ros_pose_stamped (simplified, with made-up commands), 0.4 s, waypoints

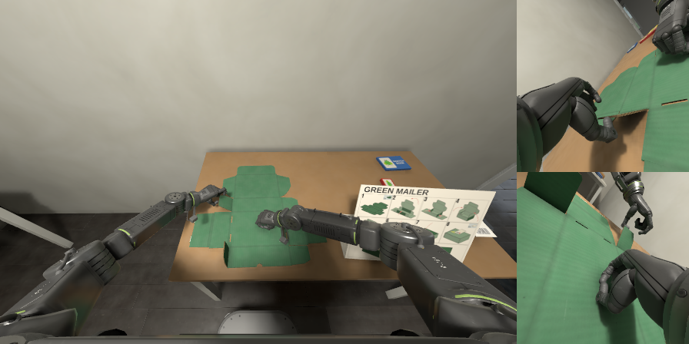R 465 -17 -2, 6 12 -99, 41 90 14, 0, tips 12 31 87, 17 39 89, 5 38 53, -8 36 47, -19 35 43. L 577 168 55, 31 -40 -86, -53 68 -51, 20, tips 15 -17 89, 14 -63 91, 5 -37 63, -9 -34 56, -18 -33 50. Base. Head 0 47. Camera 130 1 710, 68 0 -73, 0 -100 0
right_pose: {position: {x: 0.4654, y: -0.0172, z: -0.0022}, orientation: {x: 0.213, y: 0.975, z: 0.067, w: 0.018}}
right_gripper: {position: 0.0000}
right_thumb: {thumb_x: 0.0120, thumb_y: 0.0313, thumb_z: 0.0868}
right_index: {index_x: 0.0170, index_y: 0.0387, index_z: 0.0886}
right_middle: {middle_x: 0.0054, middle_y: 0.0381, middle_z: 0.0529}
right_ring: {ring_x: -0.0083, ring_y: 0.0358, ring_z: 0.0468}
right_little: {little_x: -0.0186, little_y: 0.0354, little_z: 0.0426}
left_pose: {position: {x: 0.5772, y: 0.1679, z: 0.0551}, orientation: {x: -0.312, y: 0.913, z: -0.249, w: 0.086}}
left_gripper: {position: 0.0199}
left_thumb: {thumb_x: 0.0153, thumb_y: -0.0174, thumb_z: 0.0891}
left_index: {index_x: 0.0137, index_y: -0.0633, index_z: 0.0911}
left_middle: {middle_x: 0.0051, middle_y: -0.0366, middle_z: 0.0625}
left_ring: {ring_x: -0.0085, ring_y: -0.0339, ring_z: 0.0558}
left_little: {little_x: -0.0180, little_y: -0.0327, little_z: 0.0501}
base: {forward: 0.0000, left: 0.0000, turn_left: 0.000}
head: {pan: 0.001, tilt: 0.820}

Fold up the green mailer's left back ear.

right_pose: {position: {x: 0.4633, y: -0.0182, z: -0.0118}, orientation: {x: 0.213, y: 0.975, z: 0.067, w: 0.017}}
right_thumb: {thumb_x: 0.0169, thumb_y: 0.0467, thumb_z: 0.0788}
right_index: {index_x: 0.0199, index_y: 0.0242, index_z: 0.0767}
right_middle: {middle_x: 0.0054, middle_y: 0.0377, middle_z: 0.0536}
right_ring: {ring_x: -0.0084, ring_y: 0.0359, ring_z: 0.0470}
right_little: {little_x: -0.0184, little_y: 0.0354, little_z: 0.0426}
left_pose: {position: {x: 0.5768, y: 0.1929, z: 0.0157}, orientation: {x: -0.317, y: 0.925, z: -0.197, w: 0.065}}
left_gripper: {position: 0.0204}
left_thumb: {thumb_x: 0.0152, thumb_y: -0.0162, thumb_z: 0.0901}
left_index: {index_x: 0.0137, index_y: -0.0632, index_z: 0.0911}
left_middle: {middle_x: 0.0053, middle_y: -0.0366, middle_z: 0.0627}
left_little: {little_x: -0.0178, little_y: -0.0327, little_z: 0.0502}
base: {forward: 0.0000, left: 0.0001, turn_left: 0.000}
